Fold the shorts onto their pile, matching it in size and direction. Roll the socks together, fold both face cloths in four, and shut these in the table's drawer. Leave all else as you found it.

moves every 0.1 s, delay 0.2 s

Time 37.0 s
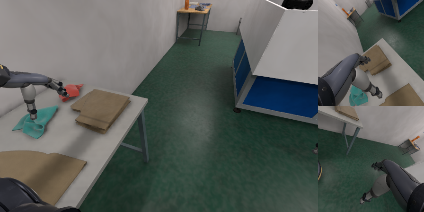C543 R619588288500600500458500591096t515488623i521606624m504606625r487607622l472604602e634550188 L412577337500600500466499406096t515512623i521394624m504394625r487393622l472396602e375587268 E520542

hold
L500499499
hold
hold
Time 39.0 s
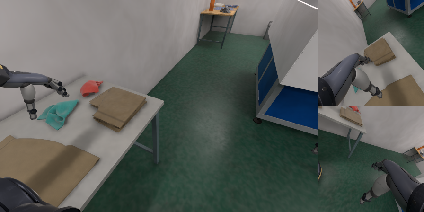C542 R619588289500600500458500591096t515488623i521606624m504606625r487607622l472604602e635551190 L412576337500600500466500406096t515512623i521394624m504394625r487393622l472396602e376587270 E520542

B510501557
B510501561
L499501500 B511501564
B511501567
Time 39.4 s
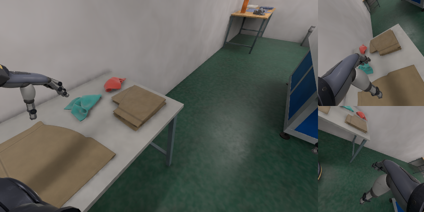C542 R619588289500600500458500591096t515488623i521606624m504606625r487607622l472604602e634551186 L412576337500600500466500406096t515512623i521394624m504394625r487393622l472396602e377587272 E520542

B512501571
R499500501 B513501573
B513501576
L500500500 B513501578
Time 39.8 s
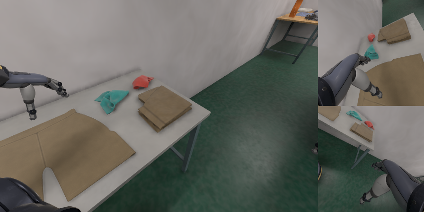C542 R619588289500600500458500591096t515488623i521606624m504606625r487607622l472604602e634551185 L412576337500600500466500406096t515512623i521394624m504394625r487393622l472396602e377587273 E520542

B513501580
B514501582
B514501583
B514501584
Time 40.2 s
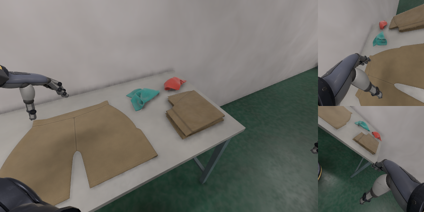C542 R619588289500600500458500591096t515488623i521606624m504606625r487607622l472604602e634552185 L411576337500600500466500406096t515512623i521394624m504394625r487393622l472396602e377587273 E520542

B514501584
B514501584
B514501584
B514501584
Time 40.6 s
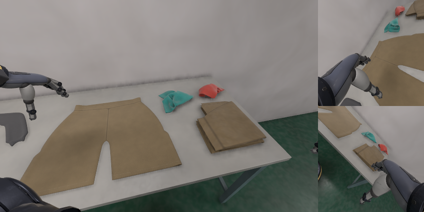C542 R619588289500600500458500591096t515488623i521606624m504606625r487607622l472604602e634552185 L411576337500600500466500406096t515512623i521394624m504394625r487393622l472396602e377587273 E520542

B514501583
B514501582
B514501580
B513501577
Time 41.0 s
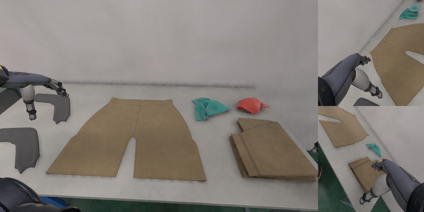C542 R619588289500600500458500591096t515488623i521606624m504606625r487607622l472604602e634552185 L412576337500600500466500406096t515512623i521394624m504394625r487393622l472396602e377587273 E520542

B513501575
B512501572
B512501569
B511501566
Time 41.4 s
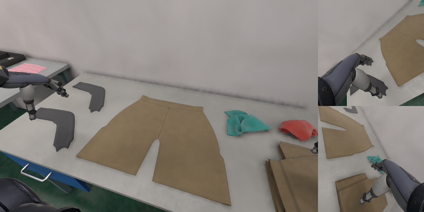C542 R619588289500600500458500591096t515488623i521606624m504606625r487607622l472604602e635552190 L412576337500600500466500406096t515512623i521394624m504394625r487393622l472396602e376587270 E520542

B511501562
R500499499 B510501558
B509501554
B508501550
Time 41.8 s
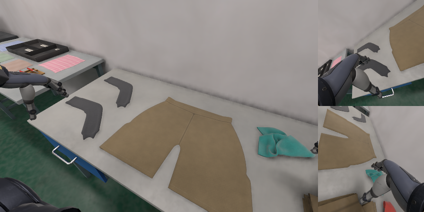C542 R619588289500600500458500591096t515488623i521606624m504606625r487607622l472604602e634552186 L412576337500600500466500406096t515512623i521394624m504394625r487393622l472396602e377587272 E520542

L500499500 B508501546
B507501541
R501500500 L501500501 B506501535
R501500499 B505501530
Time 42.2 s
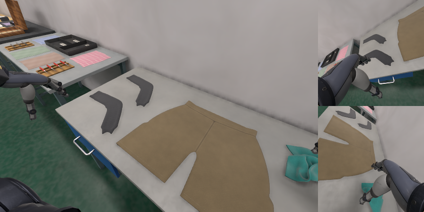C542 R619588289500600500458500591096t515488623i521606624m504606625r487607622l472604602e634551187 L412576337500600500466500406096t515512623i521394624m504394625r487393622l472396602e377587271 E520542

B504501526
B503501521
B503501515
R501500499 L501500500 B502501510
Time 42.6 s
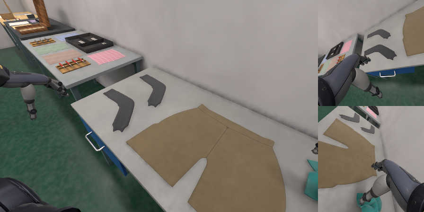C542 R619588288500600500458500591096t515488623i521606624m504606625r487607622l472604602e634551188 L412576337500600500466500406096t515512623i521394624m504394625r487393622l472396602e376587271 E520542

hold
hold
hold
hold
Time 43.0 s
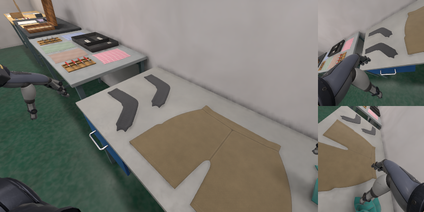C542 R619588288500600500458500591096t515488623i521606624m504606625r487607622l472604602e635550189 L412576337500600500466500406096t515512623i521394624m504394625r487393622l472396602e376587270 E520542

hold
B500500500 E494502
E473509
E442518
E413527
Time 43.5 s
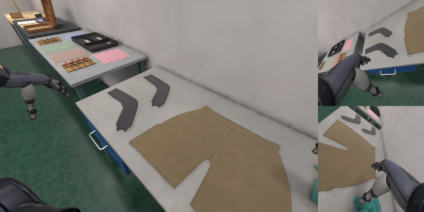C543 R619588289500600500457500590096t515488623i521606624m504606625r487607622l472604602e635550190 L411576337500600500466500406096t515512623i521394624m504394625r487393622l472396602e376587269 E520542

E398532
E405530
E432521
hold
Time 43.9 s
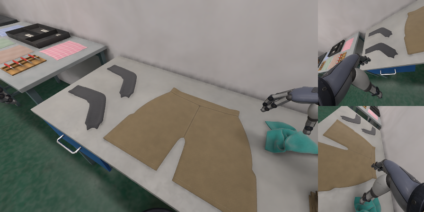C548 R595586323500600500431500573096t515488623i521606624m504606625r487607622l472604602e641548234 L383574304500600500497500400096t515512623i521394624m504394625r487393622l472396602e370585229 E502548

hold
hold
hold
hold
